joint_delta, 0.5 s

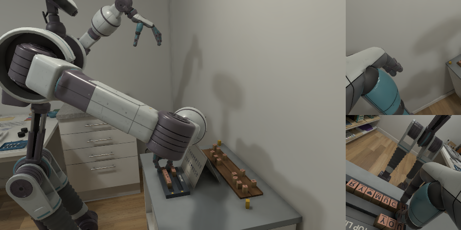R joints 79 33 -91 100 105 -91 -109, 452 -53 44, -9 2 -100, -99 8 9, 7, tips 21 40 153, 24 78 154, 9 56 79. L joints 18 89 37 123 91 -92 32, 480 462 584, 0 0 -100, -100 0 0, 119, tips 21 14 152, 30 -130 154, 6 -130 154. Torso joints 531. Base. Camera 278 -1092 619, 20 93 -30, 97 -22 -3

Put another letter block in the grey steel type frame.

R515504500514515497511503t500498500i500500500m500500504 L499499499500499500500500 B500500500
